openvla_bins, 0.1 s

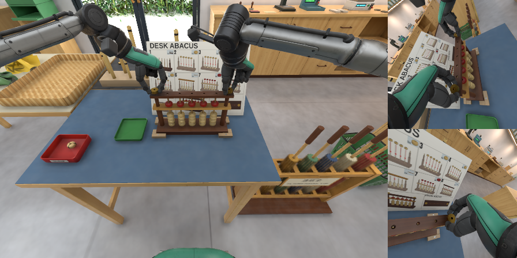R 116 -134 506, -2 68 73, 55 -61 57, 17, tips 16 31 124, 24 61 125, 6 64 125, -10 41 57, -21 41 52. L -133 -134 504, -2 67 74, -90 31 -31, 18, tips 16 -31 124, 24 -63 125, 7 -63 125, -10 -41 57, -22 -41 52. Base. Camera 474, 0 -67 -74

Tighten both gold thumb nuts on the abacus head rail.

128 127 128 128 155 158 7 128 128 128 128 128 128 128 128 128 128 128 128 128 128 128 129 128 128 128 156 156 8 127 128 128 128 129 127 128 128 128 128 128 128 128 128 128 128 128 128
